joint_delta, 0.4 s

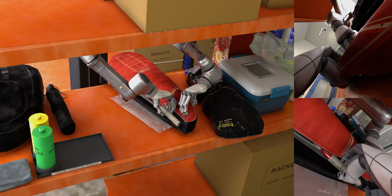R joints 93 58 -123 92 11 16 62, 699 -156 38, 25 9 -96, 22 96 15, 31, tips 15 29 133, 24 77 135, 7 75 134, -11 43 71. L joints 72 12 -37 45 104 -62 -80, 783 -119 69, 21 -45 -87, 20 89 -41, 22, tips 13 -19 135, 24 -57 133, 9 -59 139, -11 -66 131. Torso joints 691. Base. Camera 1613 -1273 1064, -57 61 -55, 70 71 5

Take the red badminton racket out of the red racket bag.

R533467443487500509531517t498488502i504502501m500507502r500500500 L504498499494498500502485t502482497i500499500m498512495r500502499 B500500500
